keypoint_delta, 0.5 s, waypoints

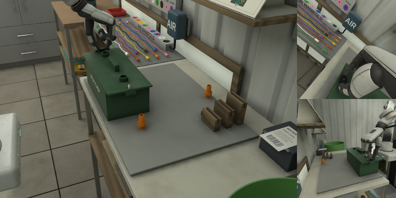R -194 451 1158, 1 100 0, 88 0 47, 11, tips 21 44 177, 21 90 179, 9 62 105, -14 57 94, -30 55 84. Base. Camera 612, 0 52 85, 100 0 0

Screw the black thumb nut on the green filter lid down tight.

R501500500507500508491500493t503528490i505470489m500500492r500500492l501502492 B500500500
